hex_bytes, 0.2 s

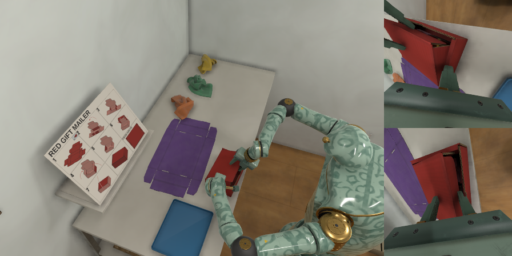R 219 1191 820, -40 90 19, 80 44 -40, 45. L 126 1217 723, 15 83 53, -35 55 -76, 0. Base. Camera 1296, 0 74 67, 100 0 0

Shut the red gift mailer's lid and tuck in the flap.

7FF80B80A816804802995800800800800800800FFF800800800
